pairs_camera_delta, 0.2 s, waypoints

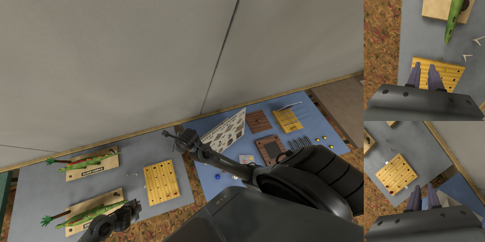R -36 134 672, -29 29 91, 20 -91 36, 18. L -263 506 723, -1 37 93, -31 -89 35, 23. Base. Camera 995, 0 -36 -93

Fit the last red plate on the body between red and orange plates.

R: position x=+0 y=+0 z=+0 | L: position x=+50 y=-4 z=+15 rotation rx=+0.0 ry=+0.2 rz=+0.3 | base forward=+0 left=+0 turn_left=+0.0
